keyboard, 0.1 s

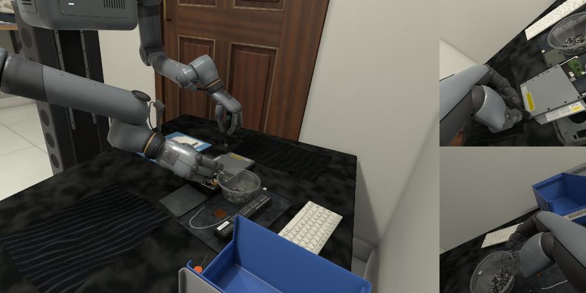R 8 333 573, 72 50 48, 55 -1 -83, 8, tips 17 29 123, 25 63 125, 6 44 75, -13 40 66. L 51 348 854, 2 100 4, -92 1 38, 8, tips 16 -34 123, 25 -58 124, 6 -59 124, -14 -43 56. Base. Camera 960, 3 44 90, 100 -7 0

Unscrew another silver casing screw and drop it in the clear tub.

L> r1 s1 q11 x8
